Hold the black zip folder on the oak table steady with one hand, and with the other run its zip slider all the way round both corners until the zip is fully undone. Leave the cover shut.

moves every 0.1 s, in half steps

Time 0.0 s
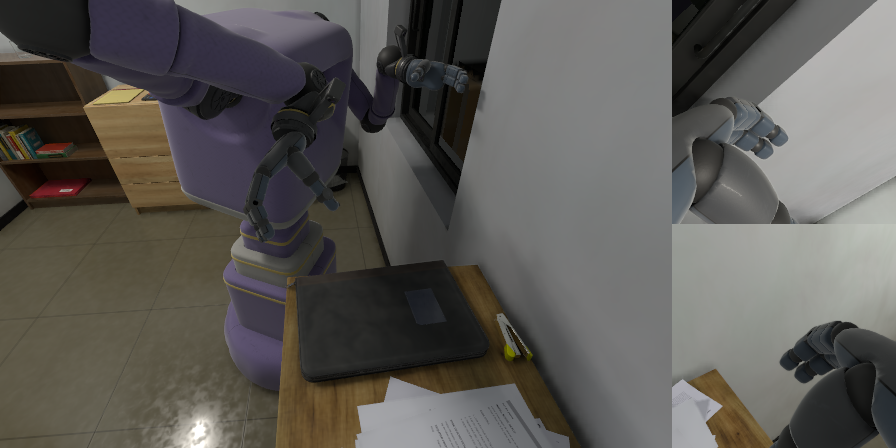C537 R488559340540572444420498441083t517489604i526592607m507592607e434499345 L554543440487503401402488512082t517511604i526408607m507408607e530598533

R499496503 L499498503
L498498501501500497500
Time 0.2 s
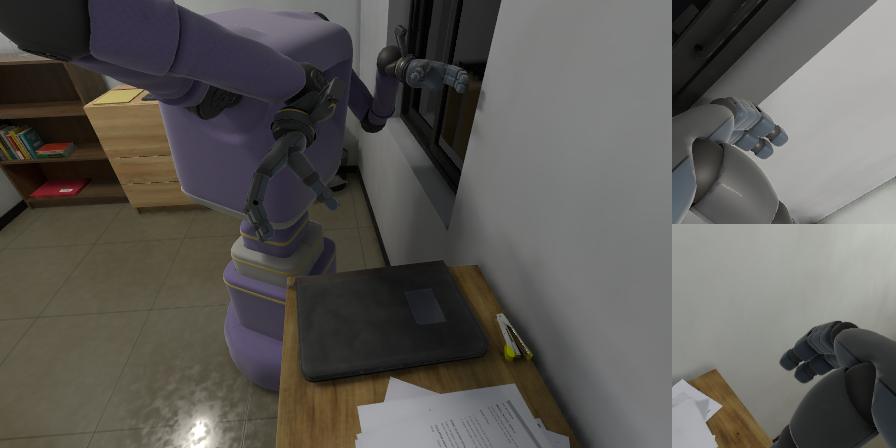C537 R488559340540573444420498441083t517489604i526592607m507592607e434499345 L554543440487504401401488512082t517511604i526408607m507408607e530598533

L495500497503502495500
L493504490506506492500
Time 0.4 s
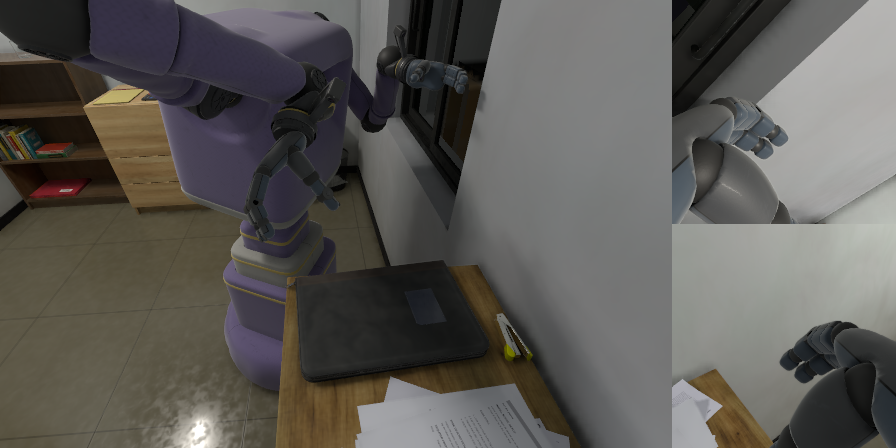C537 R488559340540573444420498441083t517489604i526592607m507592607e434499345 L553543440486505401401490513082t517511604i526408607m507408607e530598534

L490508482509508489500
R499498503 L488514474514510483500
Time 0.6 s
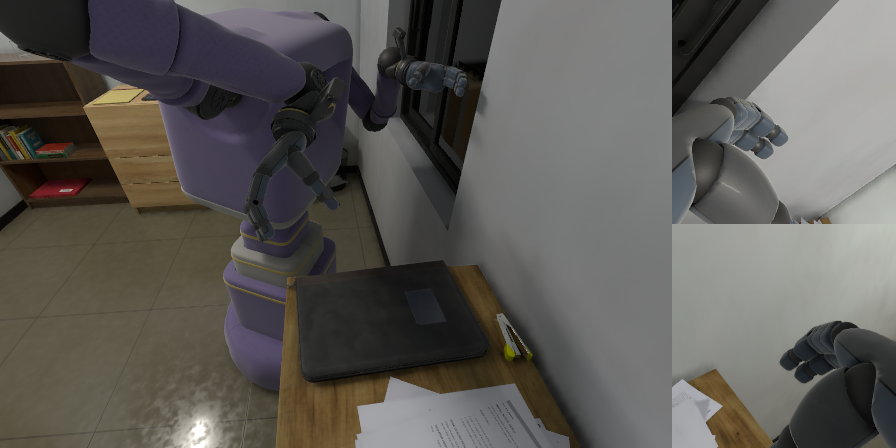C537 R488559340540573444420498441083t517489604i526592607m507592607e434499345 L553544438484508402401493515082t517511604i526408607m507408607e531597533

L484522467516512478500
L482528462517514474500
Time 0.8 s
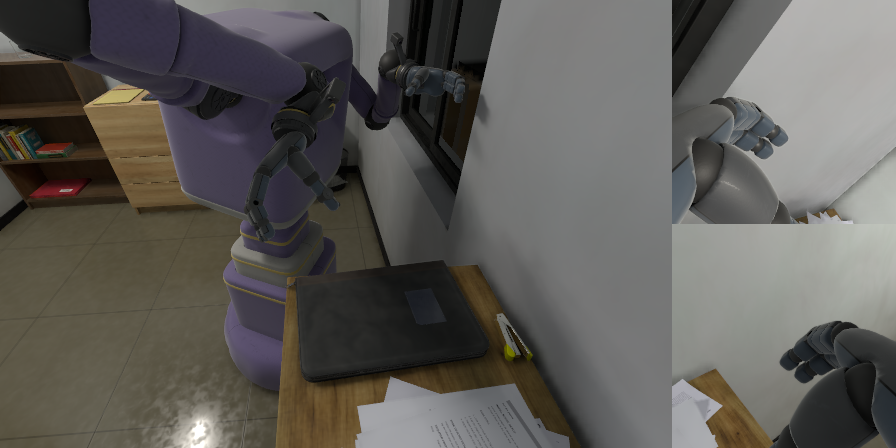C537 R488559340540573444420498441083t517489604i526592607m507592607e434499345 L551547434481516403402499519082t517511604i526408607m507408607e533596533

L481532458519514473500
L481536458519514473500
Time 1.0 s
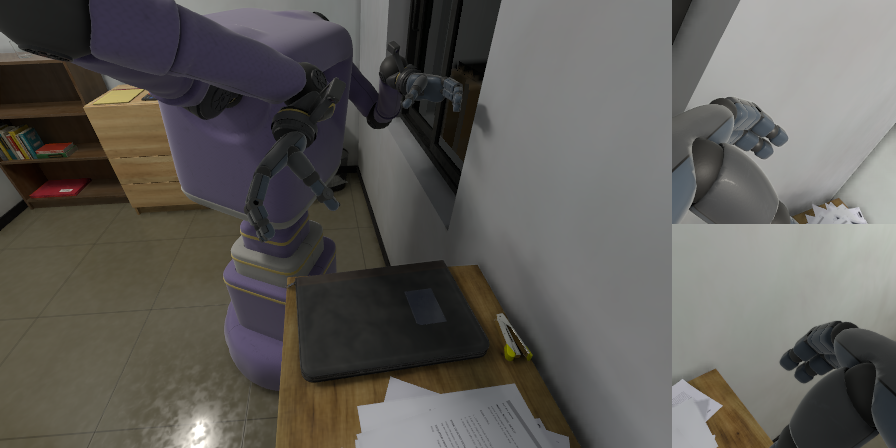C537 R488559340540573444420498441083t517489604i526592607m507592607e434499345 L549551429478525406403508525082t517511604i526408607m507408607e535594532

L481538458519514473500
L480540456519516473500
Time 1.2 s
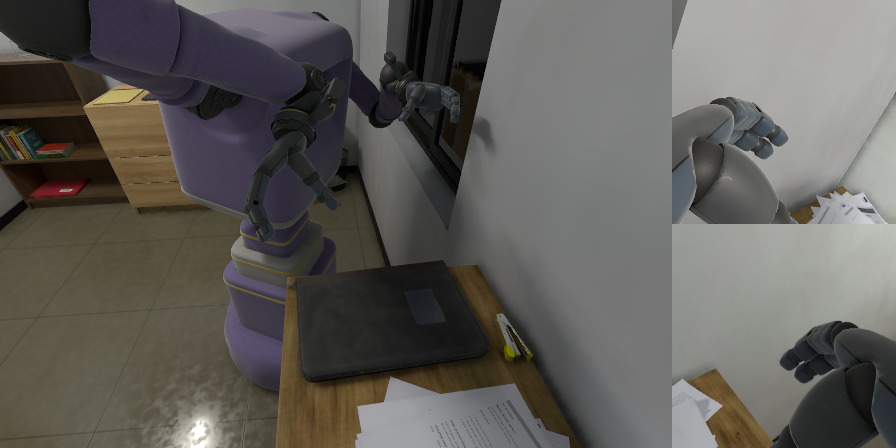C537 R488559340540573444420498441083t517489604i526592607m507592607e435499345 L547557423476536410407517532082t517511604i526408607m507408607e536593531

L479544454519516473500
L479548454519514473500
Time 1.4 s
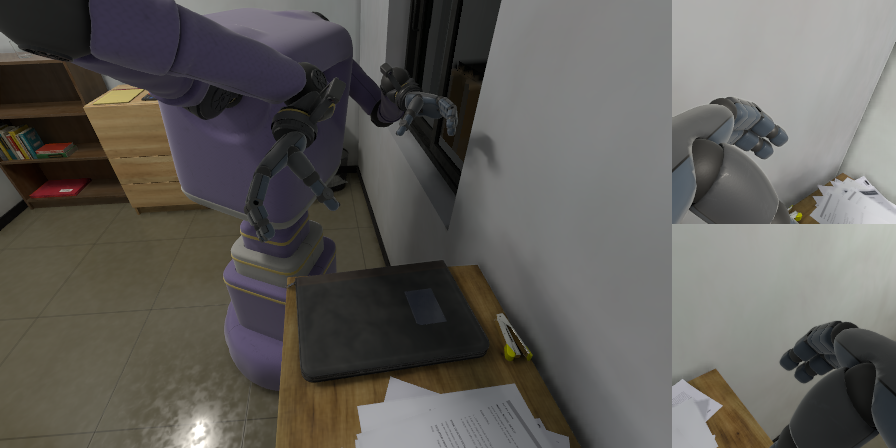C537 R488559340540573444420498441083t517489604i526592607m507592607e434499345 L545561419474542413410522537082t517511604i526408607m507408607e538591529

L479552454518514471500
L479552454518516471500
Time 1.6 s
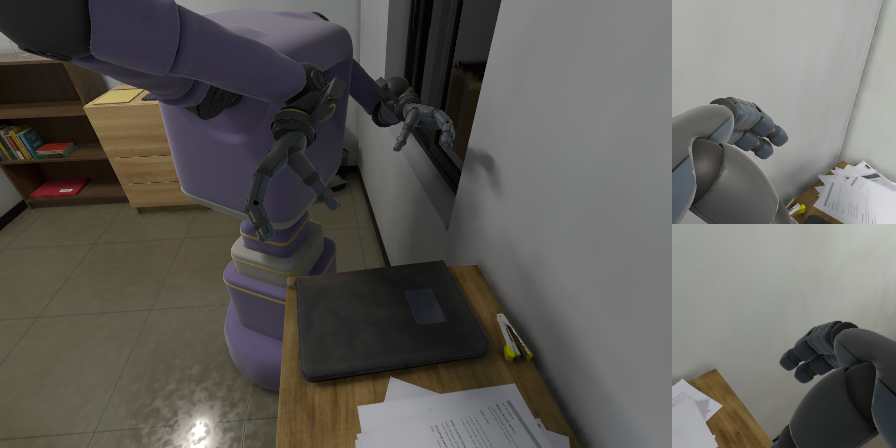C537 R488559340540573444420498441083t517489604i526592607m507592607e434499345 L543568413475553419416530545082t517511604i526408607m507408607e539590526

L479554454517516474500
L479556454517516474500
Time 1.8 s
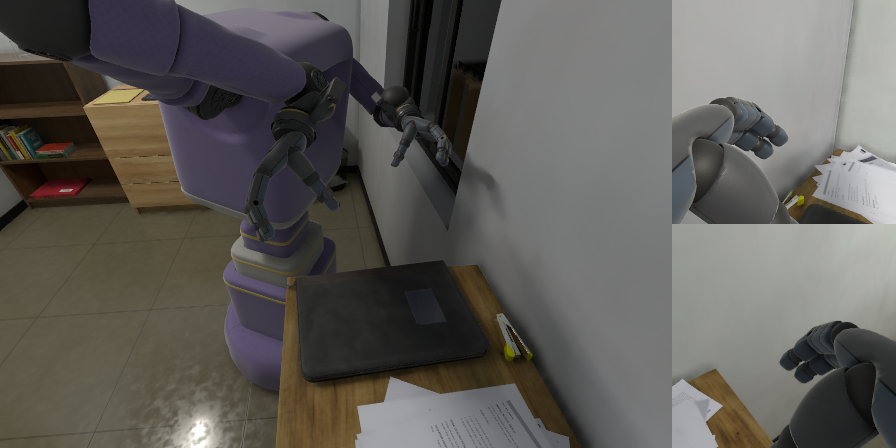C537 R488559340540573444420498441083t517489604i526592607m507592607e434499345 L541575408476560424422535552082t517511604i526408607m507408607e539589523

L481556453519514473500
L482556455518514471500
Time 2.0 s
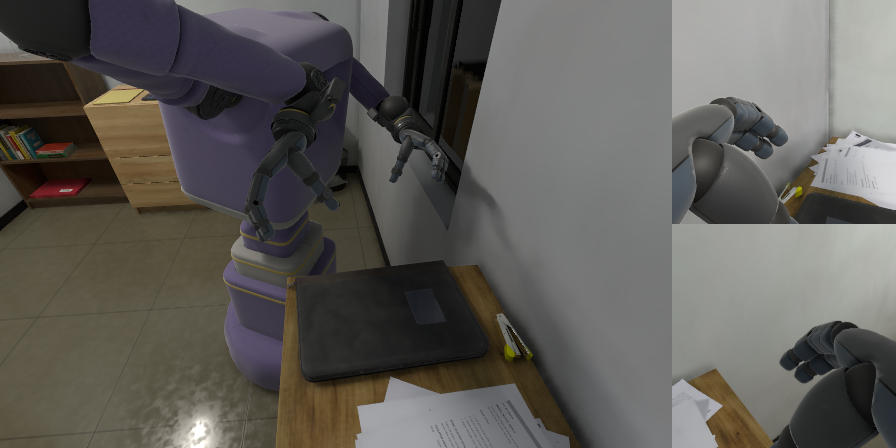C537 R488559340540573444420498441083t517489604i526592607m507592607e434499345 L539580404478566428427538557082t517511604i526408607m507408607e540588519

L480558456516516472500
L480560456516516472500
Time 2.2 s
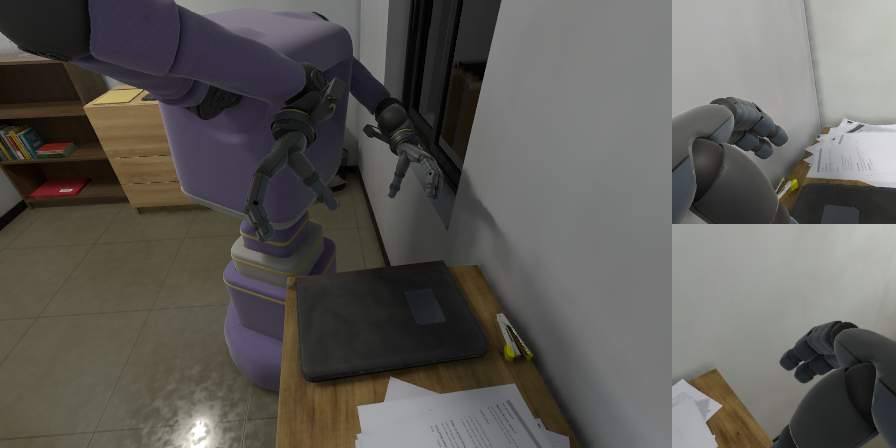C537 R488559340540573444420498441083t517489604i526592607m507592607e434499345 L537588398482574435437542565082t517511604i526408607m507408607e540586515

L481558453516516472500
L482556455516516472500
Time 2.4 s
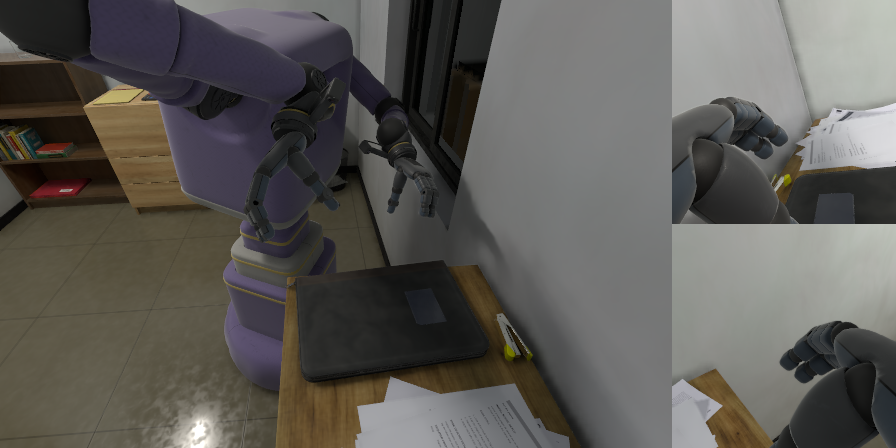C537 R488559340540573444420498441083t517489604i526592607m507592607e434499345 L535595392487580441445544572082t517511604i526408607m507408607e540585510

L482554457516514472500
L483552459516514472500
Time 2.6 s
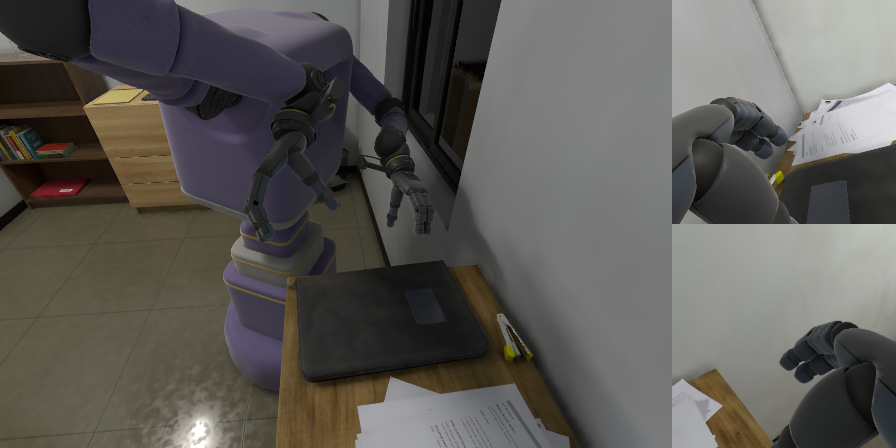C537 R488559340540573444420498441083t517489604i526592607m507592607e434499345 L534601388492584447454544577082t517511604i526408607m507408607e539583505

L484550461517516474500
L485546465515516474500
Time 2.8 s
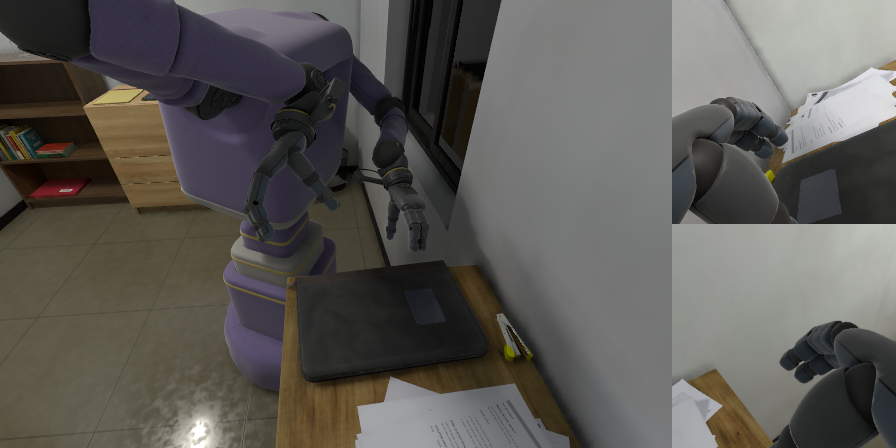C537 R488559340540573444420498441083t517489604i526592607m507592607e435499345 L533606384496587451461543581082t517511604i526408607m507408607e538581499

L486540469513514475500
L488530474512512477500
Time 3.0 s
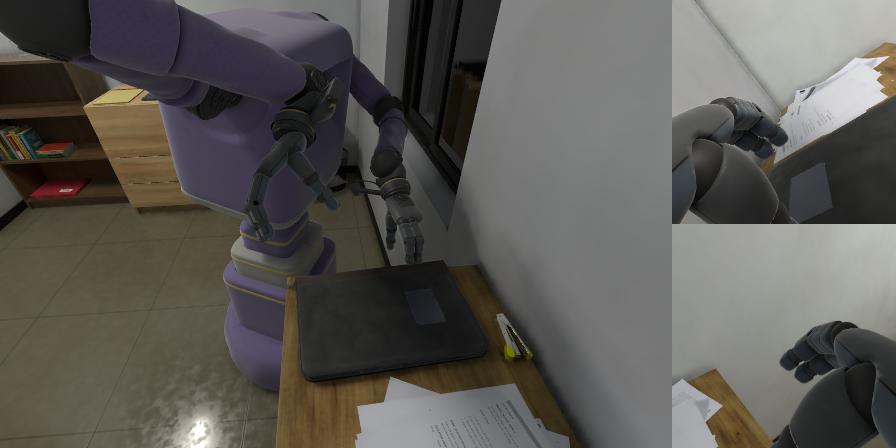C537 R488559340540573444420498441083t517489604i526592607m507592607e435499345 L531612380504590457471542586082t517511604i526408607m507408607e536579494

L490522480509510482500
L494514487507506489500
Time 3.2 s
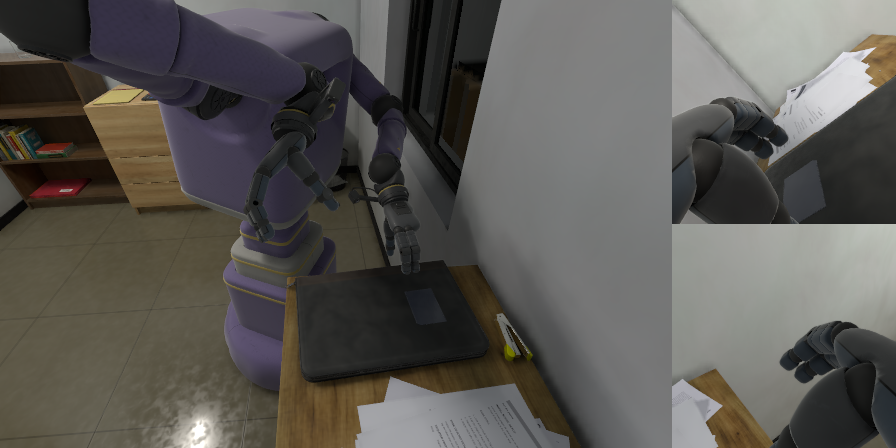C537 R488559340540573444420498441083t517489604i526592607m507592607e435499345 L531614378507591459476541588082t517511604i526408607m507408607e535577491

L496506493505504494500
L497502499
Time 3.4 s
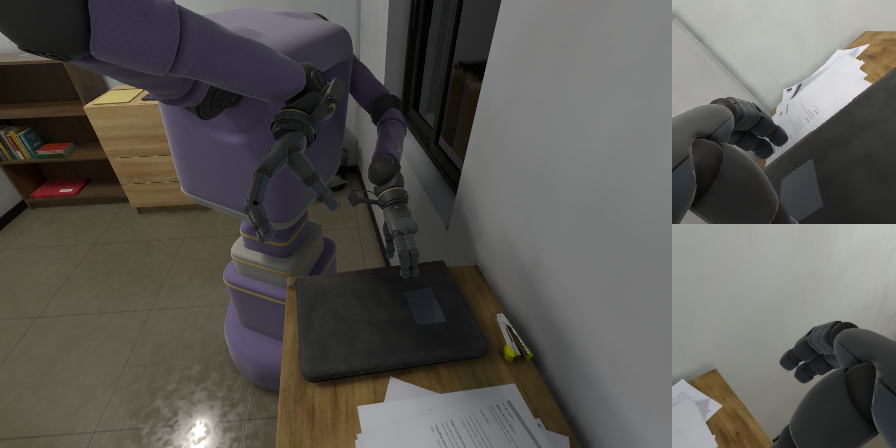C537 R488559340540573444420498441083t517489604i526592607m507592607e435499345 L530615377508592461478540589082t517511604i526408607m507408607e534576489

L499500503499502498500
L499498503499500498500
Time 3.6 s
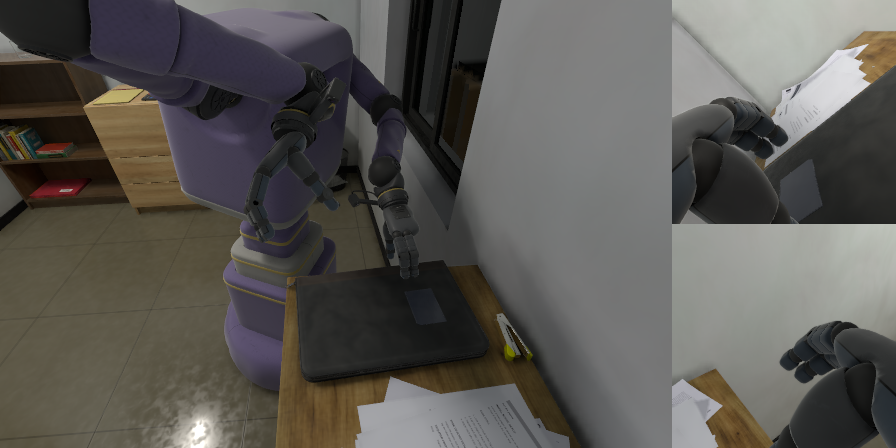C537 R488559340540573444420498441083t517489604i526592607m507592607e435499345 L530615377509592461479540589082t517511604i526408607m507408607e534576489

L499496503
hold
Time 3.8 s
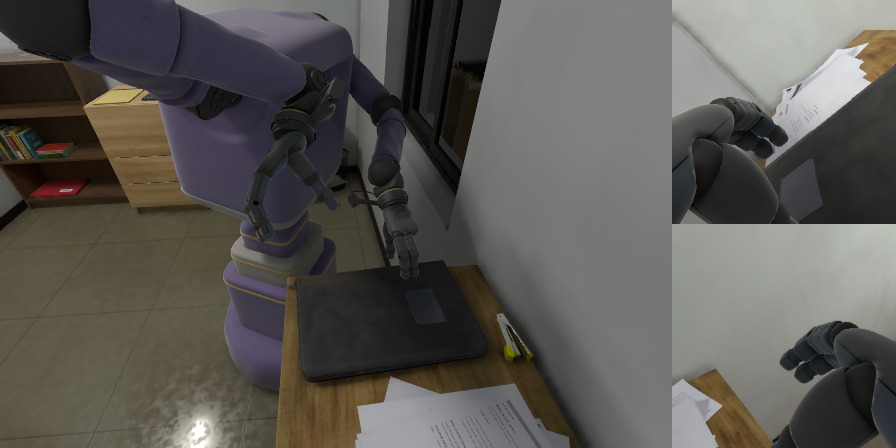C537 R488559340540573444420498441083t517489604i526592607m507592607e435499345 L530615377509592461479540589082t517511604i526408607m507408607e534576489

hold
Lt509494502i500497499m500497499
Lt536472499i500489497m500489497
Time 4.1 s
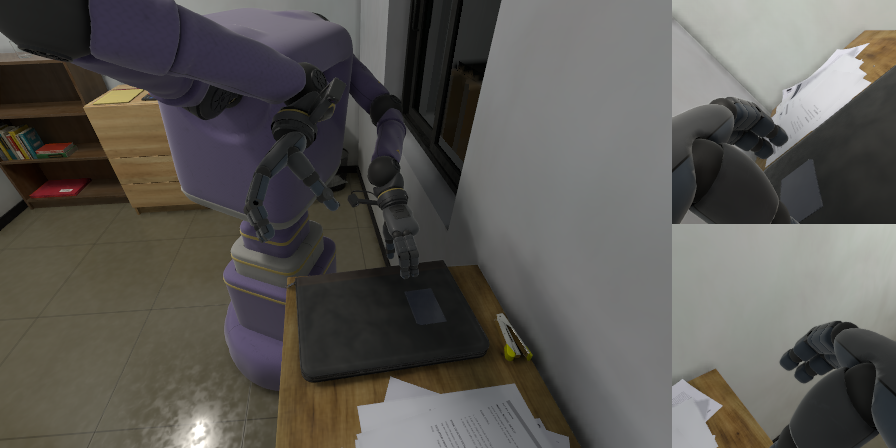C537 R488559340540573444420498441083t517489604i526592607m507592607e435499345 L530615377509592461479540589082t518510605i526408606m507408606e534576489

Lt551446486i500473488m500473488
Lt540427469i500472486m500472486
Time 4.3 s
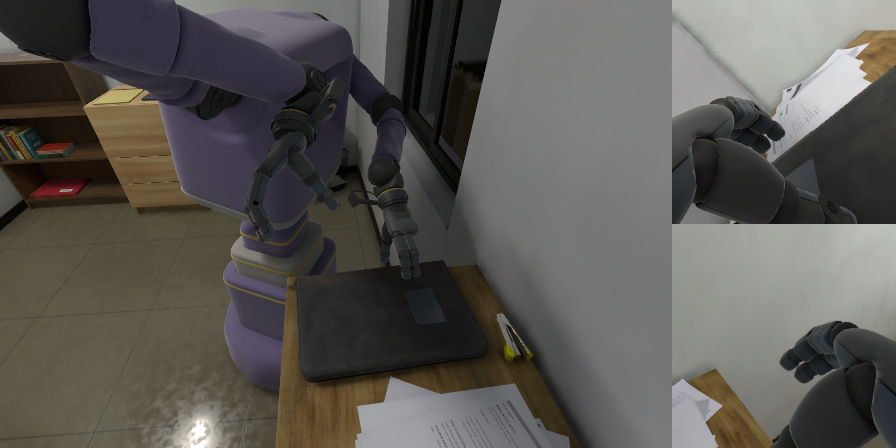C537 R488559340540573444420498441083t517489604i526592607m507592607e435499345 L530615377509592461479540589080t538498606i526402605m507402605e534576489

Lt503424459i500478486m500478486
Lt484447469i500488490m500488490
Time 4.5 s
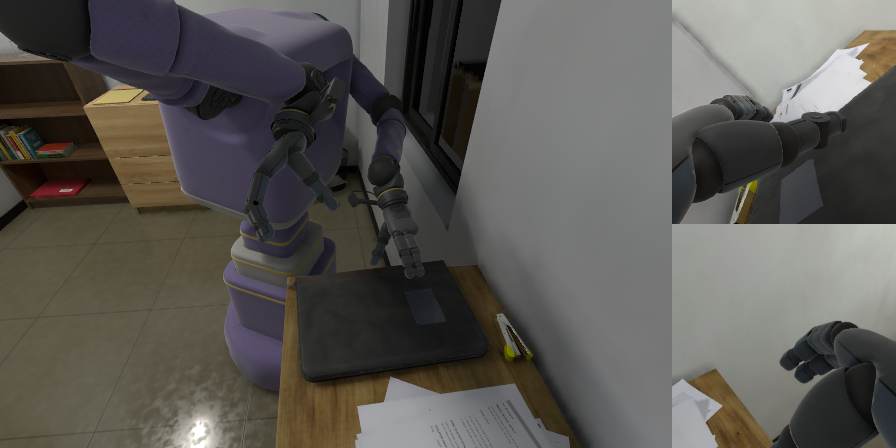C537 R488559340540573444420498441083t517489604i526592607m507592607e435499345 L530615377509592461479540589055t572452587i526382595m507382595e534576489

Li500492492m500492492
Lt490492496i500494494m500494494
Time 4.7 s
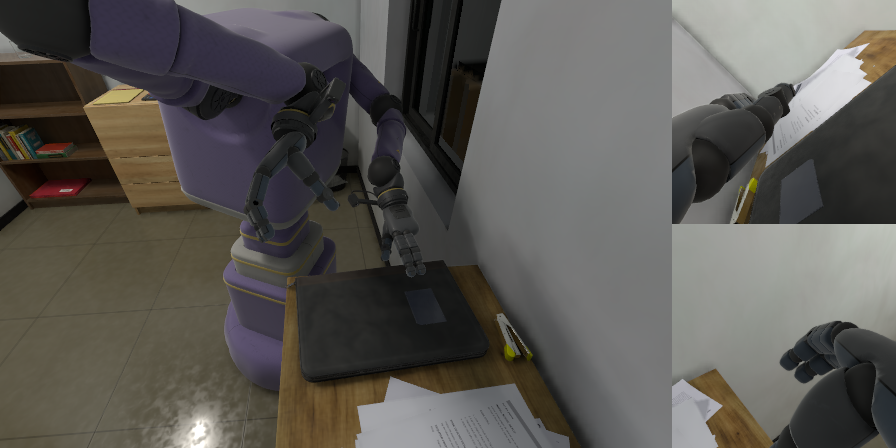C537 R488559340540573444420498441083t517489604i526592607m507592607e435499345 L530615377509592461479540589026t557415565i526374588m507374588e534576489

Lt494497499
L499506503
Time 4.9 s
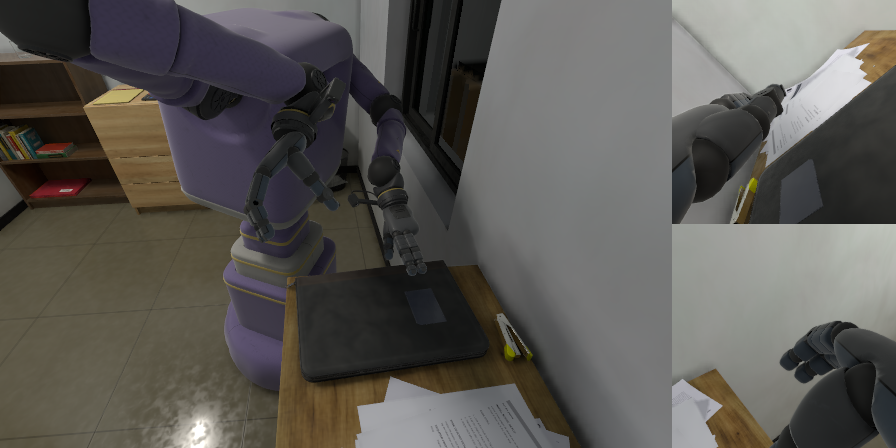C537 R488559340540573444420498441083t517489604i526592607m507592607e435499345 L530615377509592461479540589027t553413564i526371585m507371585e534576489

L499520503t498499500
L497536505i500500499m500500499
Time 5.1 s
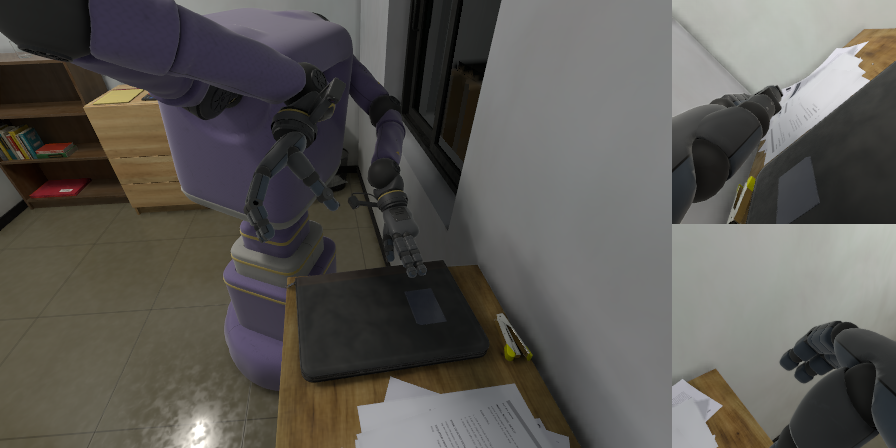C537 R488559340540573444420498441083t517489604i526592607m507592607e435499345 L530616377509592461479540589027t551412564i526370584m507370584e533577489

L497550505t500500499
L497556505i500501500m500501500
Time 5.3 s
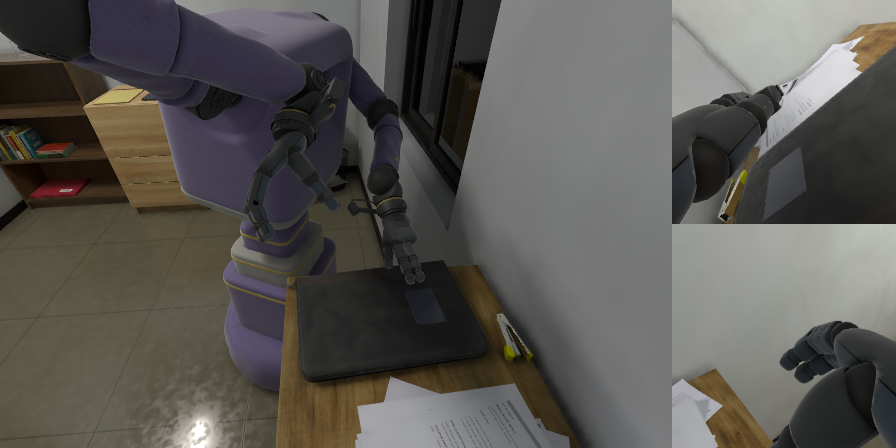C537 R488559340540573444420498441083t517489604i526592607m507592607e435499345 L530623377509592461479540589026t551412564i526370584m507370584e531580489

L497558503
L499552504i500500501m500500501
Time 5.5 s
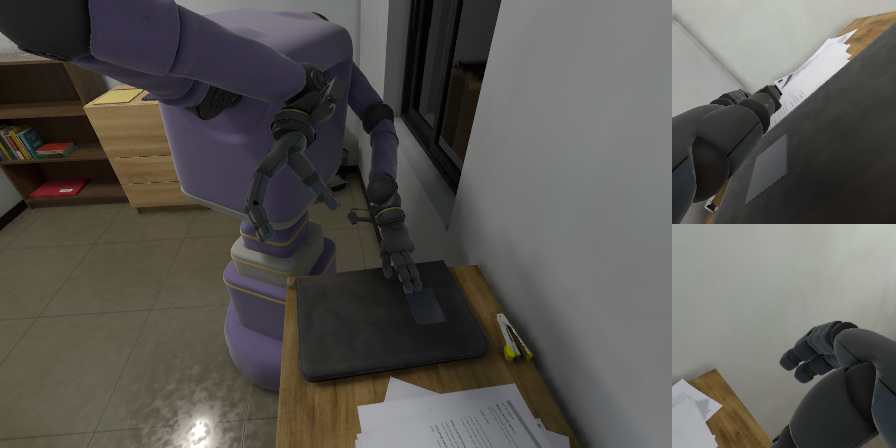C537 R488559340540573444420498441083t517489604i526592607m507592607e435499345 L530628377509592461479540589026t551412563i526370584m507370584e528583488

L499544504t500499500i500500501m500500501
L499536504t499499500
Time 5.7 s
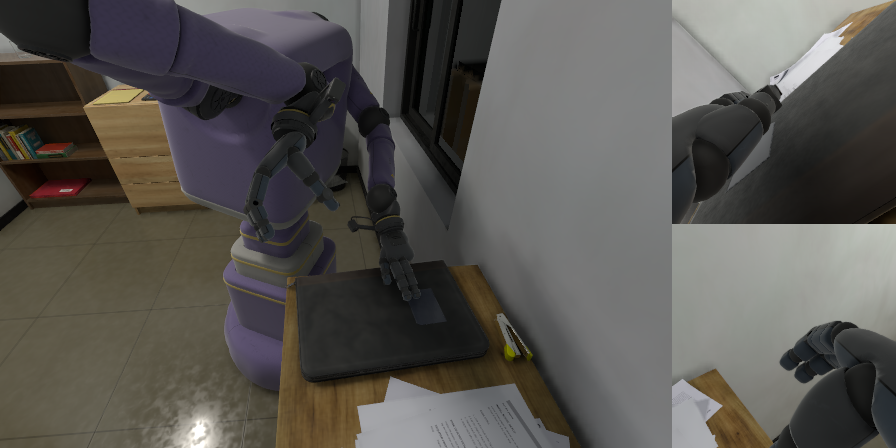C537 R488559340540573444420498441083t517489604i526592607m507592607e435499345 L530633377509592461479540589026t551412563i526370585m507370585e525585488

L497530503t500499500
L497524503
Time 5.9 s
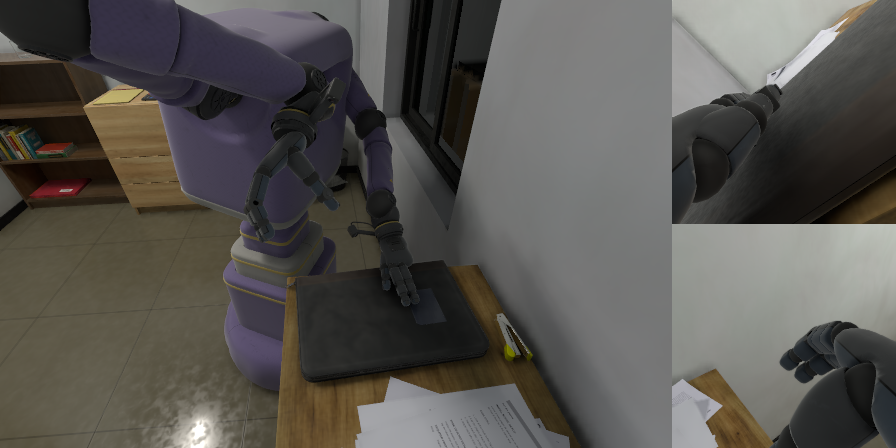C537 R488559340540573444420498441083t517489604i526592607m507592607e435499345 L530638377509592461478540589025t551411563i526371585m507371585e523586487

L499520504i500500499m500500499
L499520504t501501500
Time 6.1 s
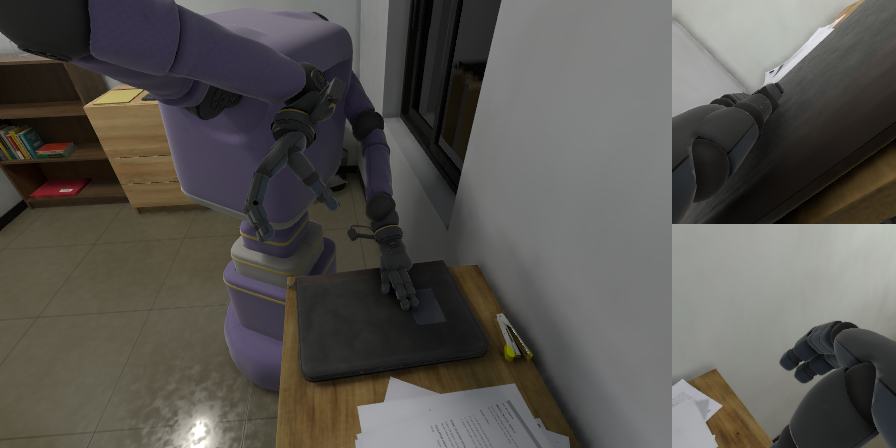C537 R488559340540573444420498441083t517489604i526592607m507592607e435499345 L530641378509592461478540589026t552412563i526371585m507371585e521586486

L497518505500502500500
L497520505t499500500
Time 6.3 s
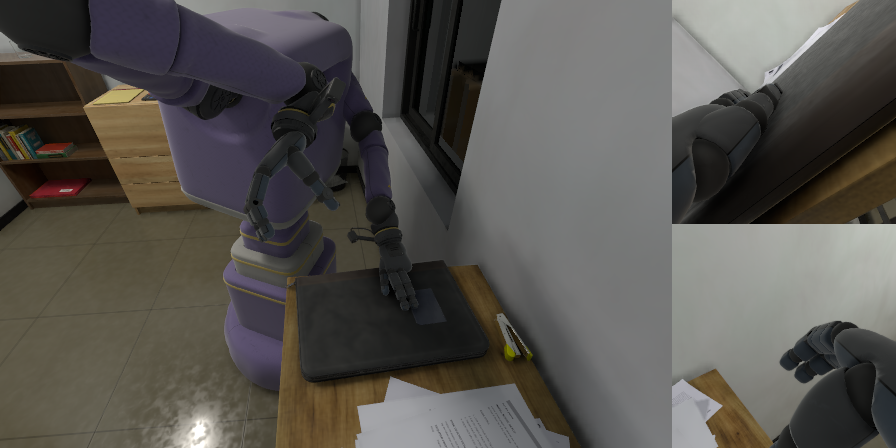C537 R488559340540573444420498441083t517489604i526592607m507592607e435499345 L530642377509591460479541589027t551411562i526369582m507369582e520587486

L498526507t499500501i500499500m500499500
L498530507t501501502i500500501m500500501
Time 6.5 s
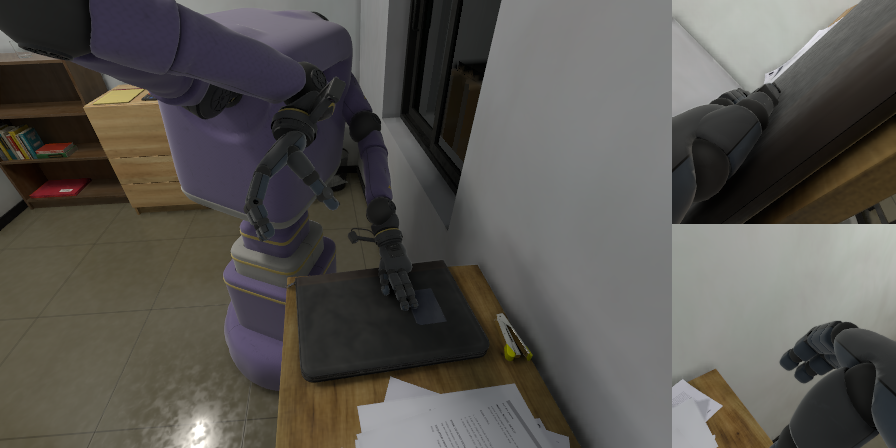C537 R488559341540572444420498441083t517489604i526592607m507592607e435499345 L530642377508591459479542588027t550411562i526368582m507368582e519587485

L499532509t500501503i500501502m500501502
L501534510t501502503i500504505m500504505e488498487
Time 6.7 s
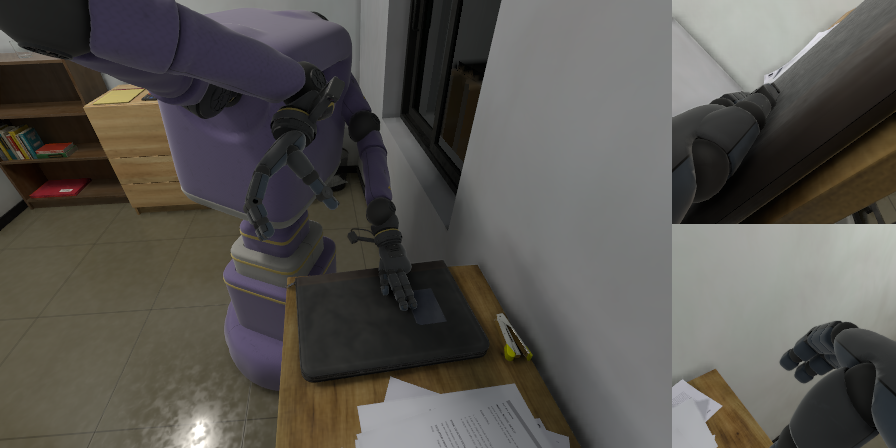C537 R488559341540572444420498441083t517489604i526592607m507592607e435499345 L529643377507591458479542588027t550410562i526368581m507368581e519587485

hold
L505536509i500504505m500504505
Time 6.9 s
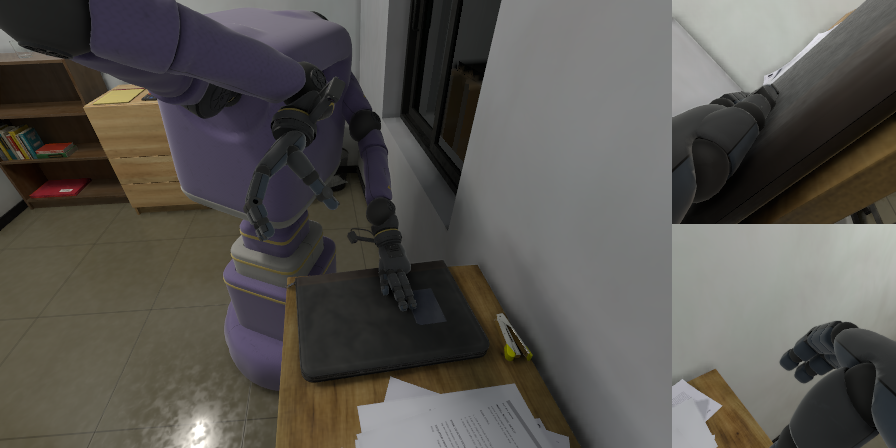C537 R488559341540573444420498441083t517489604i526592607m507592607e435499345 L529643377506590458479542588026t549410562i526368582m507368582e519586485

Lt503503503i500504506m500504506
Lt503503504
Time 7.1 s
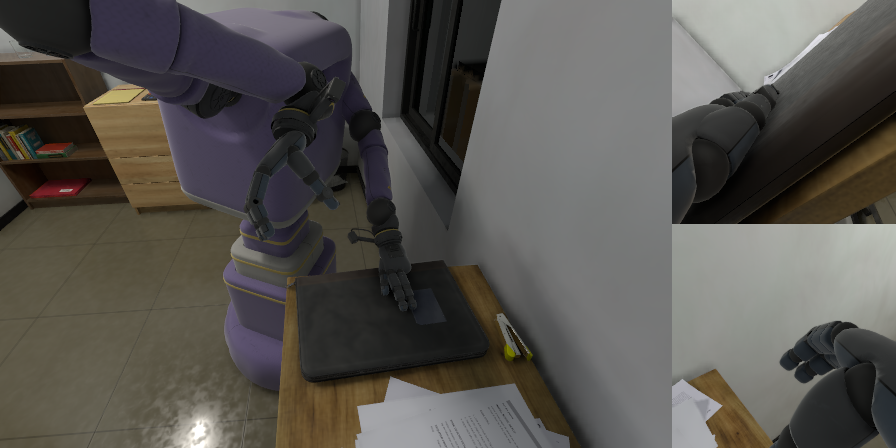C537 R488559341540573444420498441083t517489604i526592607m507592607e435499345 L529643377506590457479543588026t549410562i526368582m507368582e519586485

Li500505506m500505506
Lt503504504i500505506m500505506
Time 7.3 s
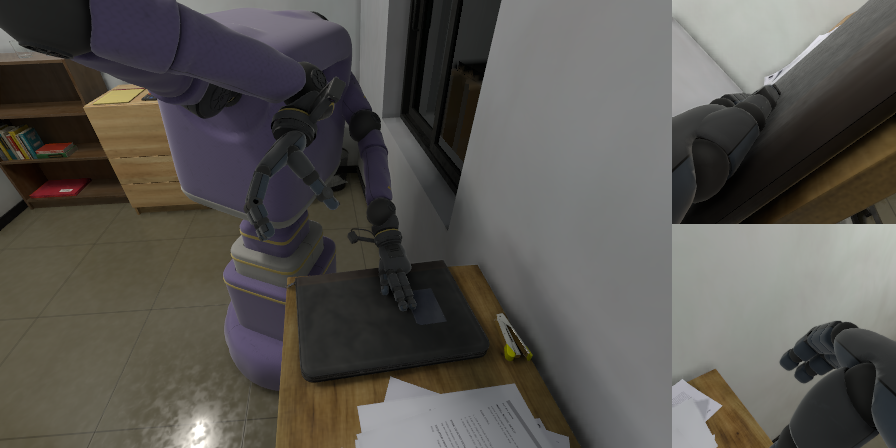C537 R488559341540573444420498441083t517489604i526592607m507592607e435499345 L529642377506590457479543588026t550411563i526369583m507369583e519586485

Rt509506502i500503499m500503499 Lt503503503
Rt536528499i500511497m500511497
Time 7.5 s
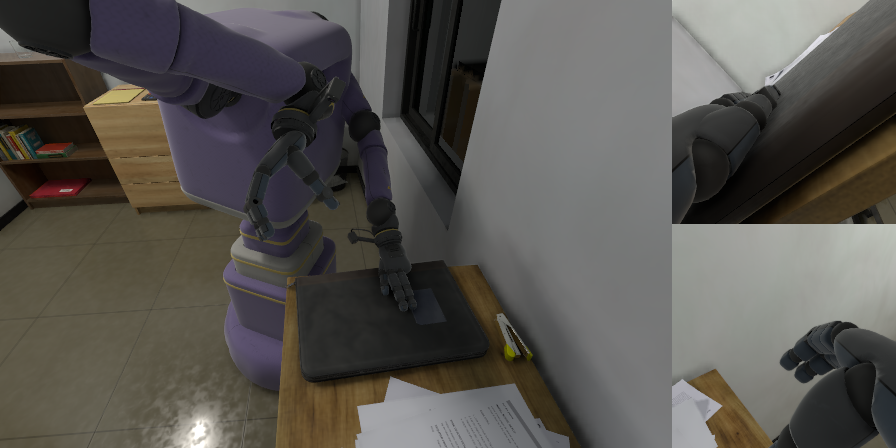C537 R488559341540573444420498441083t518490605i526592606m507592606e435499345 L529642377506590457479543588026t550411563i526369583m507369583e519586485

Rt551554486i500527488m500527488 Lt504504503i500505506m500505506
Rt540573469i500528486m500528486 Li500504505m500504505
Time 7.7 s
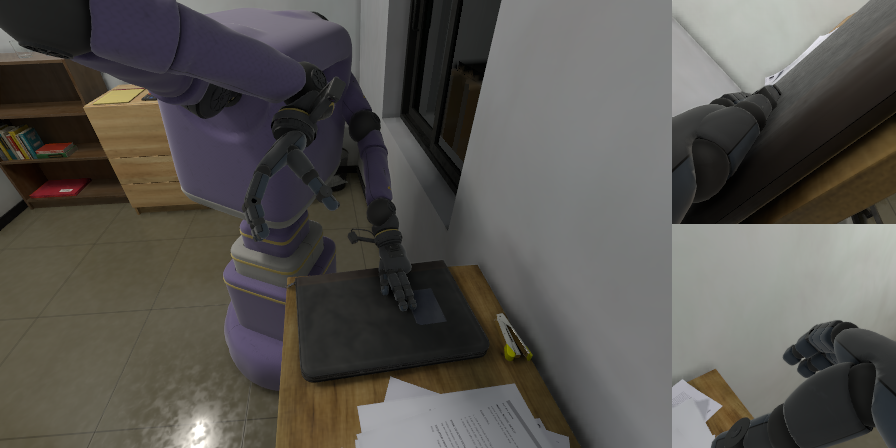C537 R488559341540572444420498441076t550511604i526603603m507603603e435499345 L529642377506590457479544588026t550411563i526369583m507369583e519586485

Rt503576459i500522486m500522486
Rt484553469i500512490m500512490 Lt505504504i500506506m500506506
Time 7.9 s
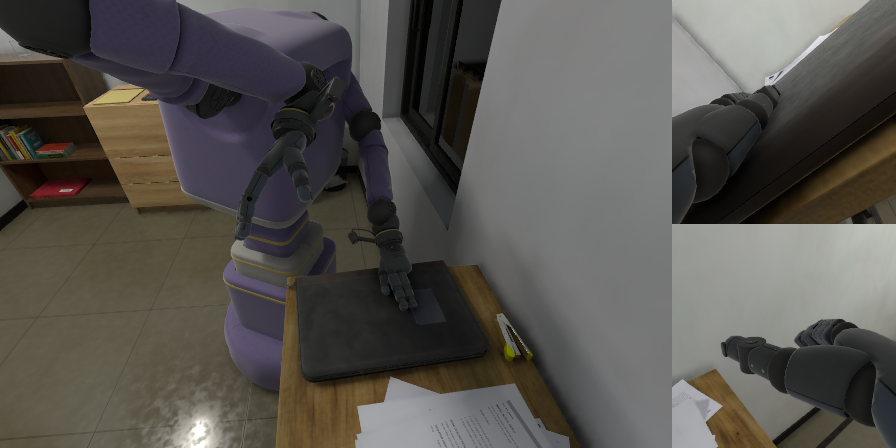C537 R488559341540573444420498441055t572548587i526618595m507618595e435499345 L529643377506590457479543588027t549411563i526369583m507369583e519586485

Rt484526485i500508492m500508492
Rt491508495i500501499m500501499
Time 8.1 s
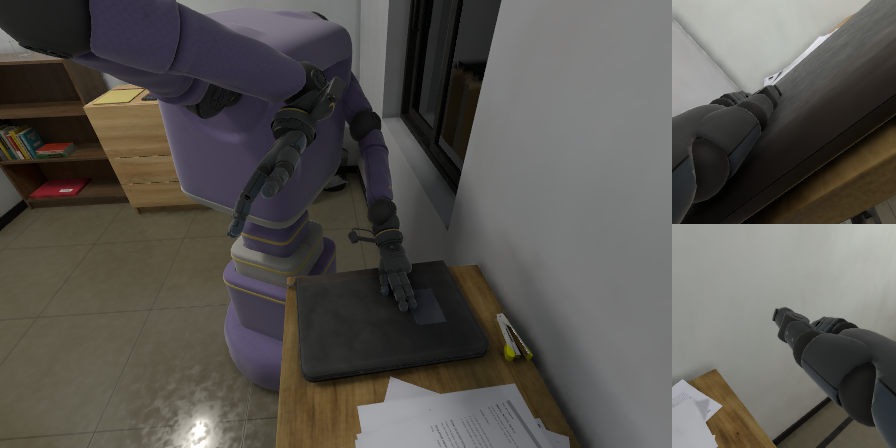C537 R488559341540573444420498441027t559582566i526625589m507625589e435499345 L529642377505590457479543588026t550411563i526369583m507369583e519586485

Rt495501501i500480516m500480516 Lt504504504m500506506
Rt495499503i500444526m500444526 Li500505505m500505505
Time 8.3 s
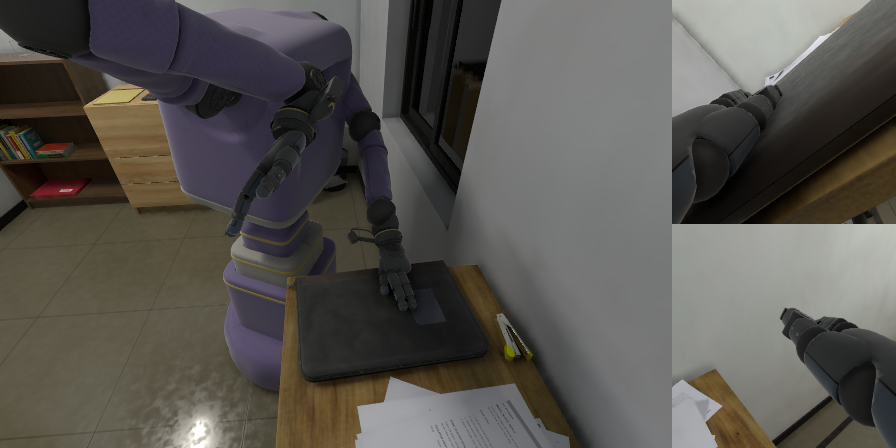C537 R488559341540572444420498441021t554586565i526623592m507623592e435499345 L529642377506590457479544587026t550412563i526370583m507370583e519586485

Rt492498502i500429520m500429520 Li500504505
Rt495498502i500440505m500440505 Lm500504505
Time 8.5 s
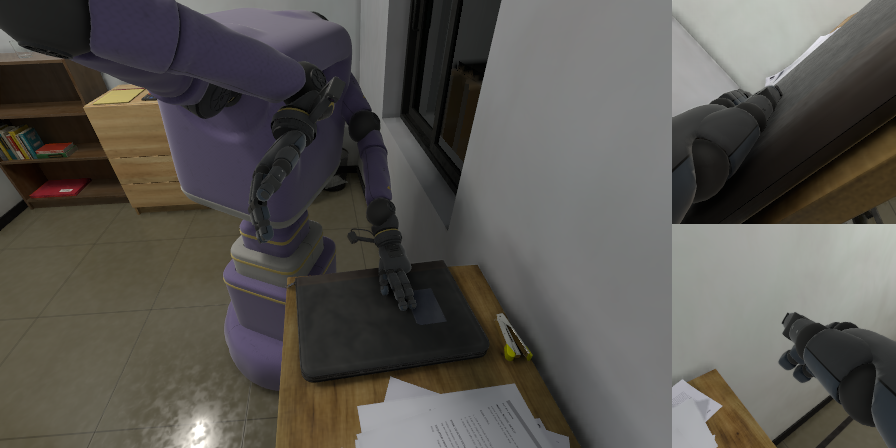C537 R488559341540572444420498441000t550585567i526581613m507581613e435499345 L529642377506590457479544587026t550412564i526370583m507370583e519586485

Rt495499500 Lt505504504
hold
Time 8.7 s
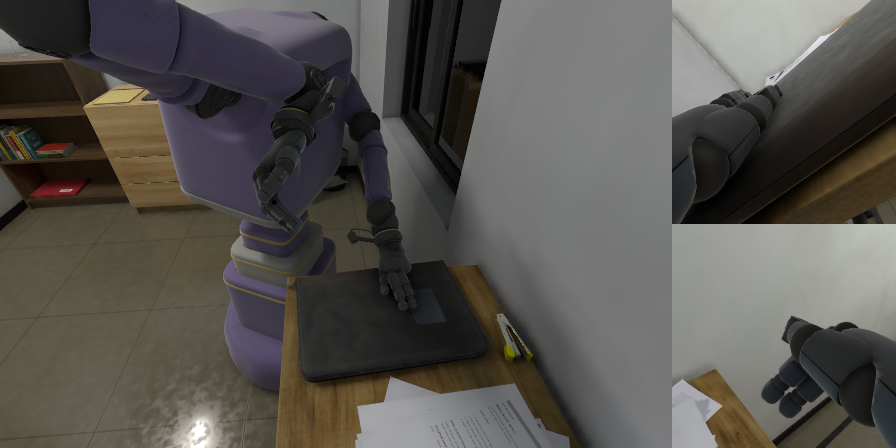C537 R488559341540572444420498441000t547584567i526555611m507555611e435499345 L529642377506590457479544587026t550412564i526370583m507370583e519586485

Ri500491497m500491497 Li500506507m500506507
Ri500492498m500492498 Li500506507m500506507
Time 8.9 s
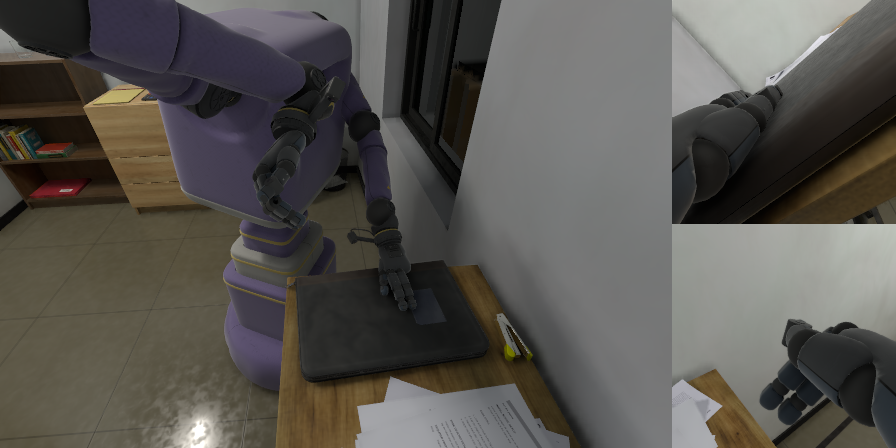C537 R488559341540572444420498441000t545584567i526547609m507547609e435499345 L529642377506590457479544587026t551412564i526370584m507370584e519586485

Rt499500500i500494498m500494498
R495500497500502500500 Lt505504503i500506507m500506507
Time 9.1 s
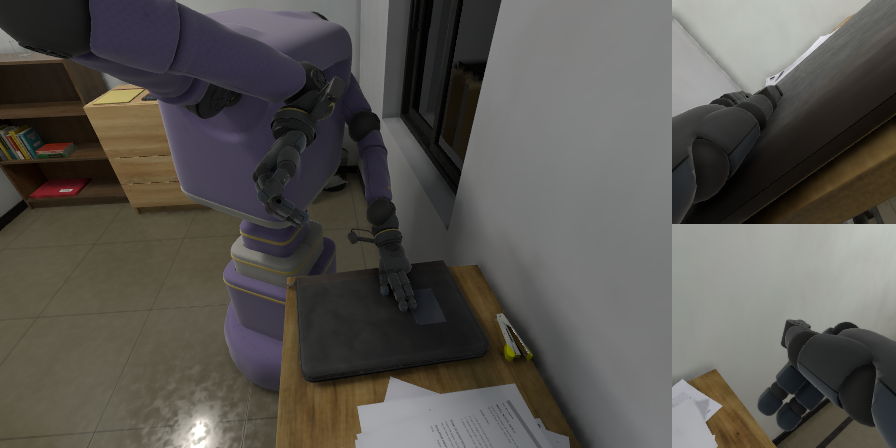C537 R488559341540573444420498441000t545584567i526542608m507542608e435499345 L529642377506590456479544587026t551412564i526370584m507370584e519586485

R489502493502504499500
R484506488504508499500 Li500506507m500506507
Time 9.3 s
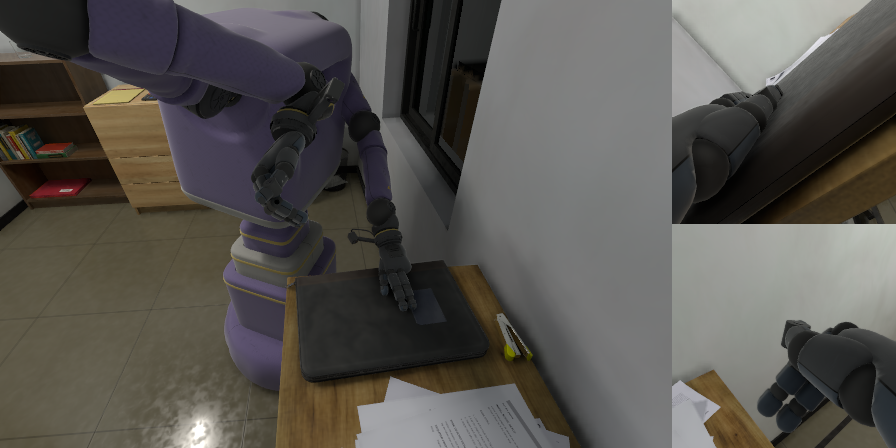C537 R487559340539573443419498442000t544584567i526541607m507541607e434499344 L529642377507590456479544587026t551412564i526370584m507370584e519586485

R479508486504512499500e482508497
R476512482506514498500e479506498 Lt505504502
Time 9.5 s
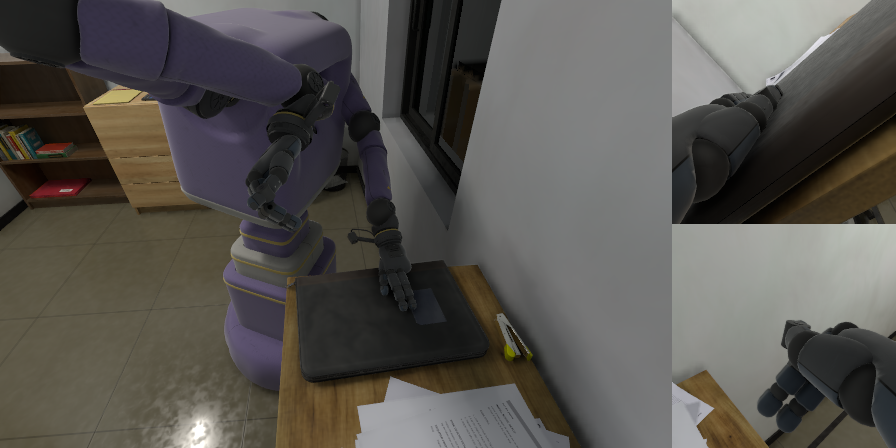C537 R485560339537573443416499445000t544584567i526541607m507541607e432500344 L529642377507590456479544587026t551412564i526370584m507370584e519587485

R471516482507516496500e474512498 Li500506506
R465520482507518496500e469518495 Li500505506m500505506
